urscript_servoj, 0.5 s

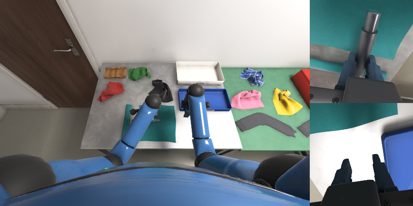R joints -3 6 101 0 -108 -83, 469 -190 101, 0 0 -100, 100 -6 0, 40. L joints -32 7 99 -11 -111 -62, 419 55 96, 1 21 -98, -100 0 -1, 22. Torso joints 806. Base. Head 0 60. Camera 96 2 865, 50 0 -87, 0 -100 0
servoj([-0.0605, 0.1091, 1.7694, 0.0037, -1.8794, -1.4486]) # right
rq_move(147) # right
servoj([-0.5541, 0.1211, 1.7214, -0.1978, -1.9415, -1.0825]) # left
rq_move(196) # left
set_torso([0.806])
set_base([0.000, 0.000, 0.0000])
set_head([-0.0009, 1.0502])

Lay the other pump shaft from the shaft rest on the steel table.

servoj([-0.0574, 0.0230, 1.8676, 0.0041, -1.8911, -1.4602]) # right
servoj([-0.6227, 0.1367, 1.6662, -0.1893, -1.9137, -1.0139]) # left
rq_move(255) # left
